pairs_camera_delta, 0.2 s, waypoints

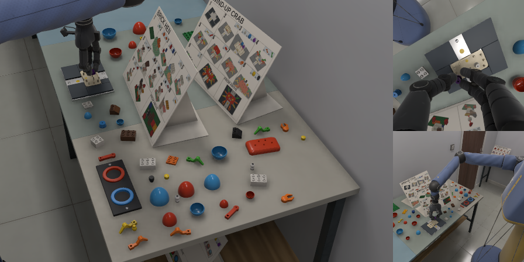R -380 -225 1956, -1 76 65, 16 -64 75, 5, tips 0 -14 176, 15 13 178, -15 13 178. Base. Camera 1999, 1 -75 -66

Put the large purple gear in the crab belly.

position x=-5 y=+3 z=+16 rotation rx=+0.4 ry=+0.0 rz=+0.0 grip=-2 thumb thumb_x=+0 thumb_y=+1 thumb_z=+0 index index_x=+0 index_y=+0 index_z=+0 middle middle_x=+0 middle_y=-2 middle_z=-1 | base forward=+0 left=+0 turn_left=+0.0
